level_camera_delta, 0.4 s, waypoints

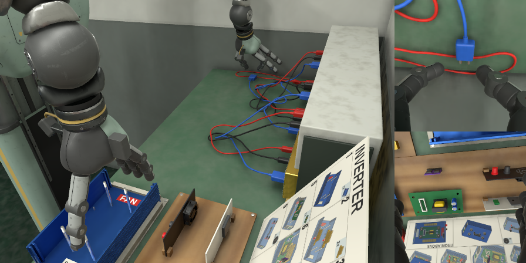R -159 351 338, 0 100 0, 42 0 91, 126, tips 0 -75 145, 23 74 147, 0 74 147, -23 74 147. L 180 505 1155, 23 94 27, -86 7 51, 35, tips 0 27 145, 23 -102 129, 0 -25 146, -23 -103 129. Base. Camera 567, -4 57 82, 100 7 0

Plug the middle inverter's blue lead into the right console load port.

R500500500 L499542504500499500501t500500500i500500500m500500500r500500500 B500500500
